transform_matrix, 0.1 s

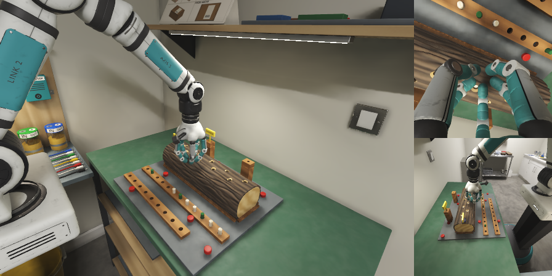R 566 10 141, 1 0 -100, 50 87 0, 24, tips 0 -20 146, 19 -6 146, 12 16 146, -12 16 146, -19 -6 146. Base. Camera 132 -538 561, 62 66 -43, 74 -67 4
matrix: -0.867 0.498 0.007 0.566 0.498 0.867 -0.001 0.010 -0.006 0.003 -1.000 0.141; gripper: 0.024; thumb: 0.000 -0.020 0.146; index: 0.019 -0.006 0.146; middle: 0.012 0.016 0.146; ring: -0.012 0.016 0.146; little: -0.019 -0.006 0.146
base: 0.000 0.000 0.000

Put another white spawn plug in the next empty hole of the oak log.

matrix: -0.867 0.498 0.004 0.524 0.498 0.867 -0.001 0.007 -0.004 0.001 -1.000 0.122; thumb: 0.000 -0.019 0.146; index: 0.020 -0.007 0.146; middle: 0.012 0.017 0.146; little: -0.020 -0.006 0.146
